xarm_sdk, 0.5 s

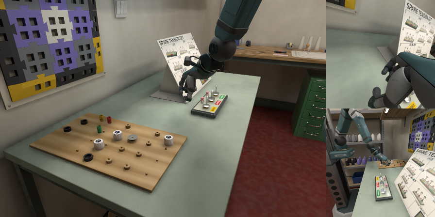R 499 -288 90, 25 16 -96, 53 -85 0, 23, tips 17 21 107, 17 74 108, 6 44 74. Base. Camera 316 395 375, 32 -85 -42, -93 -36 0
arm.set_servo_cartesian([499.0, -287.9, 90.1, 180.0, -17.2, 32.2])
arm.set_gripper_position(204)
arm.move_thumb(16.6, 20.6, 106.7)
arm.move_index(16.7, 73.6, 107.5)
arm.move_middle(6.4, 43.8, 74.1)
base.move(0.0, 0.0, 0.0)

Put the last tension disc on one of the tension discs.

arm.set_servo_cartesian([554.2, -170.8, 86.2, 179.8, -16.2, 47.3])
arm.move_thumb(16.5, 20.5, 106.7)
arm.move_index(16.7, 73.4, 108.3)
arm.move_middle(6.4, 43.8, 74.2)
base.move(-0.1, 0.0, 0.0)
